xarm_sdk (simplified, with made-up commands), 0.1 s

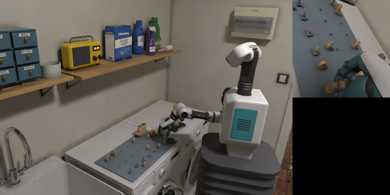R 398 -334 927, 0 0 -100, 93 37 0, 9, tips 16 34 124, 24 59 125, 6 57 125, -10 43 56, -22 42 51. Base. Camera 179 1122 1761, 22 -91 -35, -97 -25 3
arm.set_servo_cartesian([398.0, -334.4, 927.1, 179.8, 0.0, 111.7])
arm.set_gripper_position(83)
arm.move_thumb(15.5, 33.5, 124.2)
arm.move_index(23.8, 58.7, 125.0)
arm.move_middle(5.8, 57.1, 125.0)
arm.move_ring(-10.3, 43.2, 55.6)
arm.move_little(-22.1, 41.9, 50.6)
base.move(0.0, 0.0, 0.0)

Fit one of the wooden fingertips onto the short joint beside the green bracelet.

arm.set_servo_cartesian([399.2, -334.8, 920.5, 179.5, -0.2, 113.3])
arm.set_gripper_position(0)
arm.move_thumb(16.7, 46.2, 120.7)
arm.move_index(22.3, 52.8, 123.5)
arm.move_middle(6.0, 51.8, 122.7)
arm.move_ring(-10.5, 43.5, 55.5)
arm.move_little(-21.6, 41.9, 50.5)
base.move(0.0, 0.1, 0.0)
